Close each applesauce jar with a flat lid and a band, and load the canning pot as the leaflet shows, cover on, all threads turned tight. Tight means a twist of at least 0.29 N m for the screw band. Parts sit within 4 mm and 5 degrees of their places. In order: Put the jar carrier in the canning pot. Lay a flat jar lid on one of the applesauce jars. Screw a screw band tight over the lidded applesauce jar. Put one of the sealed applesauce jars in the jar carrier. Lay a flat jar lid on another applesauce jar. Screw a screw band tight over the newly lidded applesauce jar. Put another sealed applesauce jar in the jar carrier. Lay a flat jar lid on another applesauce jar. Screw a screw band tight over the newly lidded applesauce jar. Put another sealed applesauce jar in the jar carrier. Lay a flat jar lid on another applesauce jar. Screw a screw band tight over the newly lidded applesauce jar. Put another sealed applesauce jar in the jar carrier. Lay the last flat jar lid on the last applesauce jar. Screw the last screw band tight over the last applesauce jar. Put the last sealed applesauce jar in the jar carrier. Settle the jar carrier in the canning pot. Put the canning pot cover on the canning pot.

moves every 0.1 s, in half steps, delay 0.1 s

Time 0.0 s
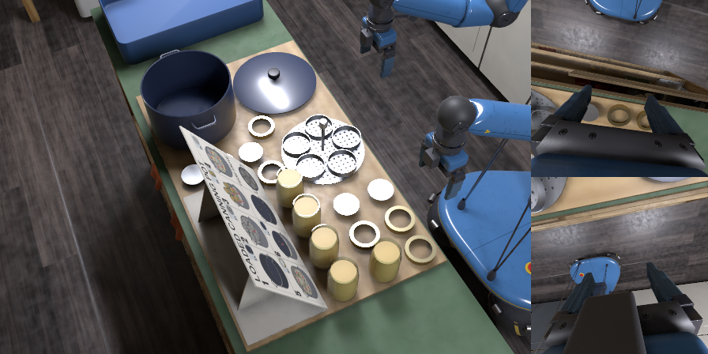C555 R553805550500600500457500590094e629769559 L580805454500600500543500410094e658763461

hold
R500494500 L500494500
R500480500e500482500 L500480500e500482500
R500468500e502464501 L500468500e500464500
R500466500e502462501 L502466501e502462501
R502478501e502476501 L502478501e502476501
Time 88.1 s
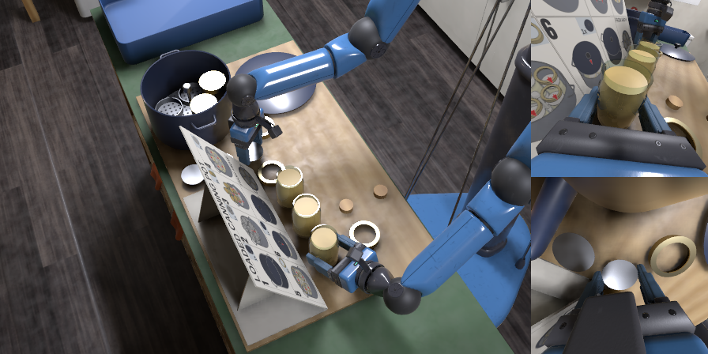C555 R469822491500600500542500591062e543754520 L511816417433532567571499571068e605757419

R524438480507478494500
R521428450506464496500
R517426425503458499500
R513432410497460503500
R514442402494460504500
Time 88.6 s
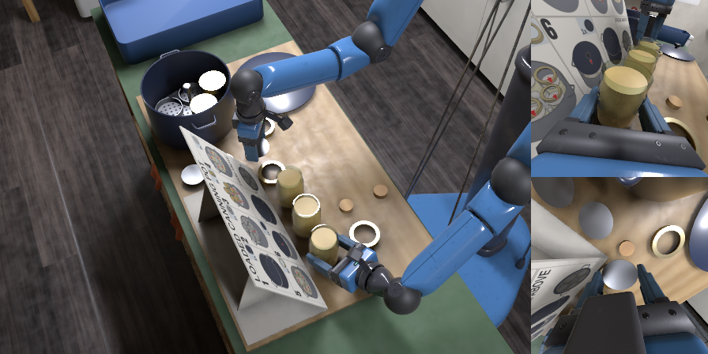C555 R474806481501600504519495598062e544754515 L511816417433532567570499571068e605756419

R520450398494458504500
R532462396495454502500
R544476397497450501500
R553492401500450500500
R557502403501450498500
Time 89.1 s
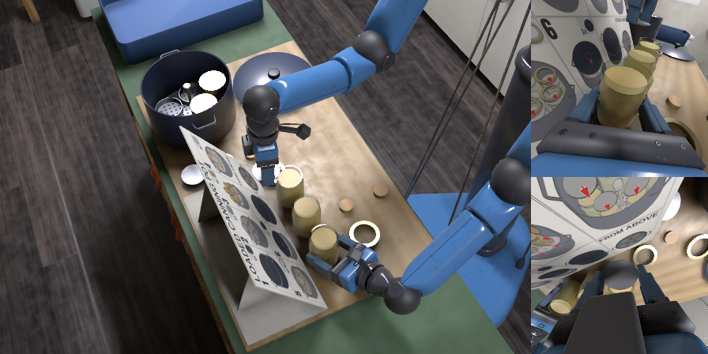C555 R482794453497600500476500597062e544750503 L511816417433532567570499571068e605757419

R561506402502450496500
R561508402502452496500
R562508407502452496500
R560504410502452496500
R553500423499460497500
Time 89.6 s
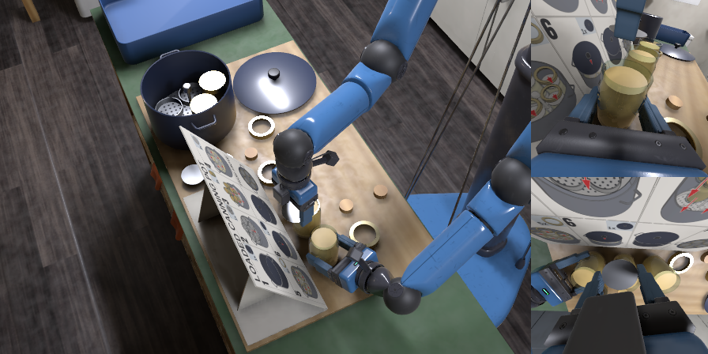C555 R499795426500600501434499575062e547743489 L511816417433532567570499571068e605757419

R540498441496474500500
R527500464496484500500
R509500484
R502500496
hold
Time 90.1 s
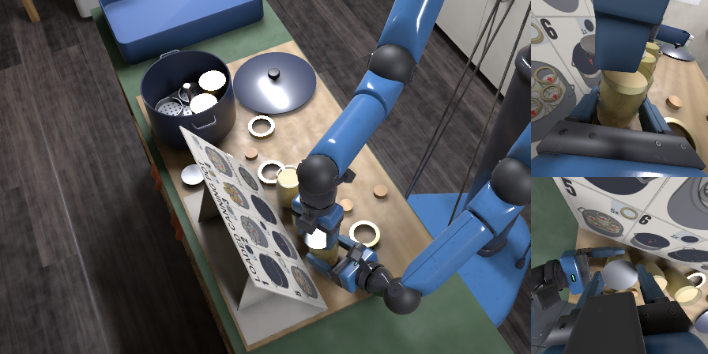C555 R509795412500600500418500557062e550738480 L511816417433532567570499571068e605757419

hold
R511508511
R521516522
R518524519
R511526511
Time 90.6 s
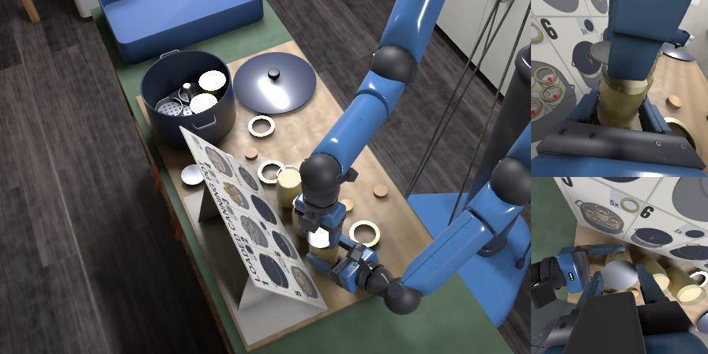C555 R511797414500600500418500557062e552742483 L511816417433532567570499571068e605757419

R504518506
hold
hold
R500500500500502500519
hold
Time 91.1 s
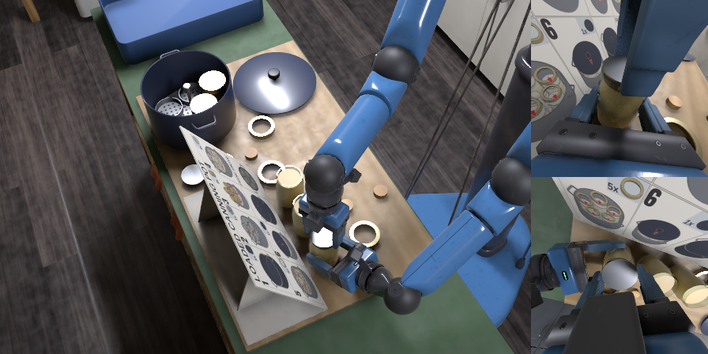C555 R512801416501600500418501557062e553743485 L511816417433532567570499571068e605756419

hold
hold
hold
hold
R511492509504496502500
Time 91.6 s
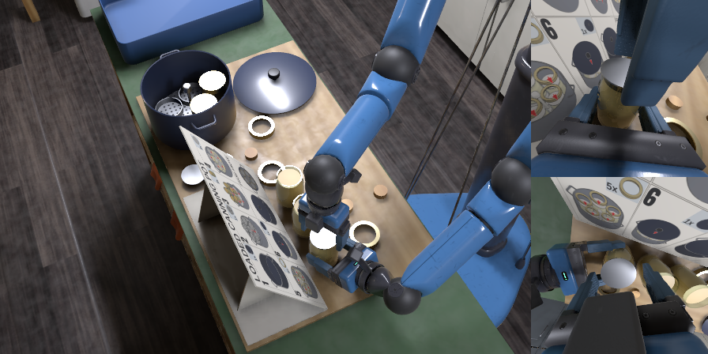C555 R512801416501600500419501558081e553743485 L511816417433532567570499571068e605757419

R534480528506488502500
R559484545507476505500
R576506561510464507500
R580536556506454501500
R575566532499446493500
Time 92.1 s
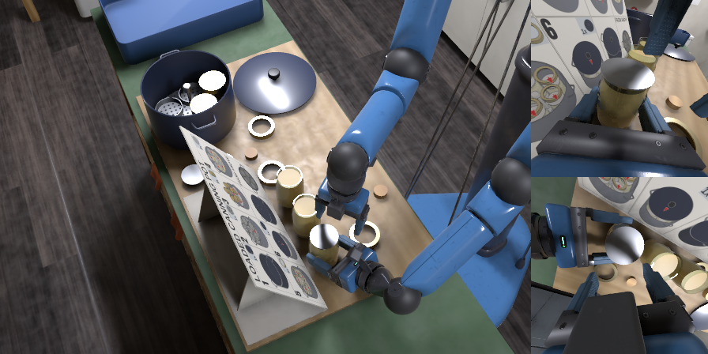C555 R524799425496600505410495543081e562752493 L511816417433532567570499571068e605757419

R559576510495450491500
R534568497494468493500
R517546492494484498500
R507520494
hold
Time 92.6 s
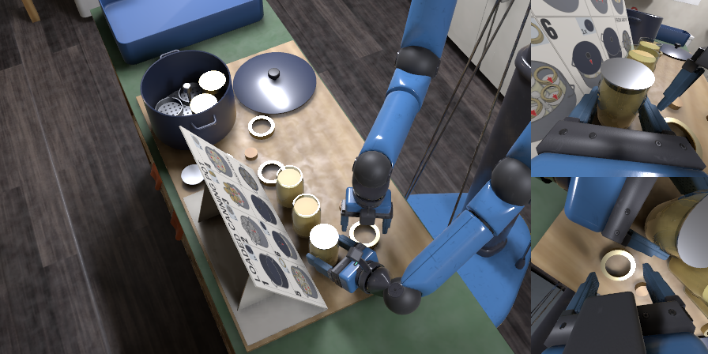C555 R537816428500600501400500508081e568757501 L511816417433532567570499571068e606757419

hold
R499516502500500500505
R499534502
R500538500
R500530500
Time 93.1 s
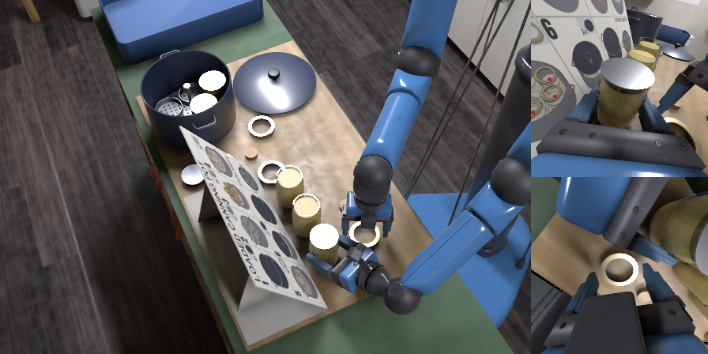C555 R537820428500600500400500508081e569758502 L511816417433532567570499571068e605757419

R500516500
hold
hold
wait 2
R500500500501500498460
R500500500501500498460
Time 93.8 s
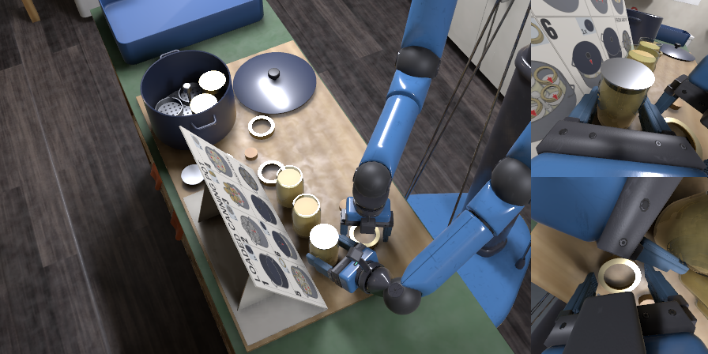C555 R537824428500600500400500508086e569757501 L511816417433532567570499571068e605757419

R500498500500500500460
hold
R500500500500500500460
R500500500500500500460
R500500500500500500490
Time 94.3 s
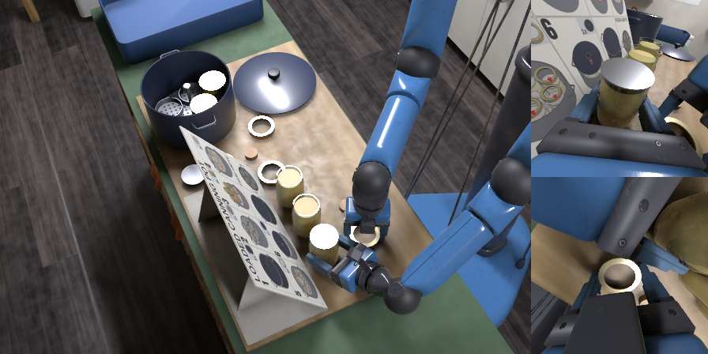C555 R537824428500600500400500508070e568757501 L511816417433532567570499571068e605757419

R500500500500500500490
R502484505500492500490
R505458513503476499500
R506442516504458500500
R503440512504440500500
R498444506503428497500
